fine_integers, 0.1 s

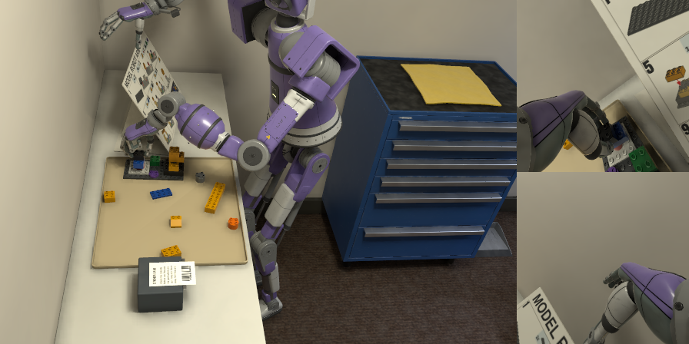R 475 -274 1206, 39 0 -92, 92 0 39, 96, tips 15 -12 123, 21 106 124, 4 106 125, -13 107 122. L 505 -35 936, 0 0 -100, -93 36 0, 30, tips 14 -23 124, 24 -67 125, 7 -68 126, -10 -43 56. Base. Camera 905 1318 1990, -42 -66 -62, -88 46 11
47537,-27448,120636,20022,20000,4148,9600,1495,-1206,12306,2112,10567,12423,394,10635,12532,-1255,10671,12162,50491,-3499,93562,-17704,25924,13,2966,1433,-2281,12425,2375,-6728,12521,717,-6765,12561,-985,-4311,5553,0,0,0

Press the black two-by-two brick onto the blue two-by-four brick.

47538,-27469,120647,20023,20001,4144,9600,1492,-1200,12307,2112,10562,12425,393,10631,12533,-1256,10666,12164,50512,-3463,93458,-17716,25924,38,3335,1432,-1981,12426,2373,-7129,12521,715,-7166,12561,-986,-4262,5649,14,-5,-1
